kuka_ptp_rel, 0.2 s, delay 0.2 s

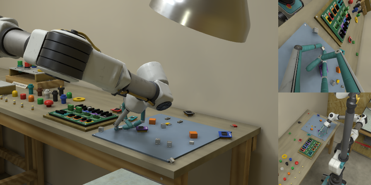R joints 104 97 -122 101 -46 58 149, 435 -354 18, 21 67 -71, 93 8 35, 40, tips 0 -18 199, -38 -22 123, -16 9 200. Torso joints 281. Base. Camera -448 -1244 418, 72 66 -22, 67 -74 2

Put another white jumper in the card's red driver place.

GRIP(33.1)
